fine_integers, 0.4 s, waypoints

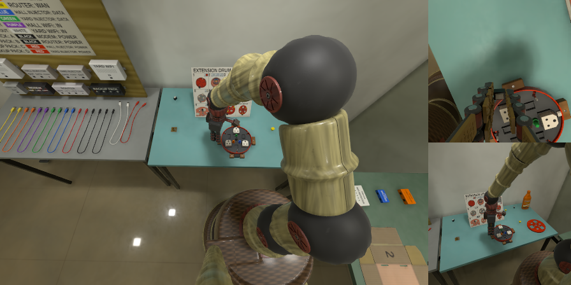R 459 141 96, 0 1 -100, 92 -38 -1, 18. Base. Camera 39 188 860, 45 -4 -89, -8 -100 0
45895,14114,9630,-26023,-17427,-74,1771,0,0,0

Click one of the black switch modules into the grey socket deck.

48197,3061,8974,-24367,-19894,72,753,0,-2,0
